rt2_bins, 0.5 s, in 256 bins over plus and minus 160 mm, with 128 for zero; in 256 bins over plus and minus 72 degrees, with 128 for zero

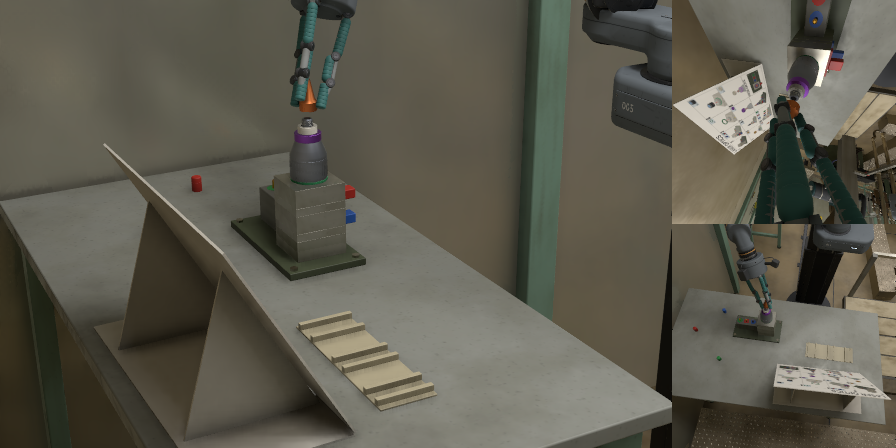R 561 -275 265, 39 36 -85, -62 -58 -53, 32. Camera 1237 1213 719, -40 -83 -38, -90 44 -2

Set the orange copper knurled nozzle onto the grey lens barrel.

0 129 126 125 128 128 128 255
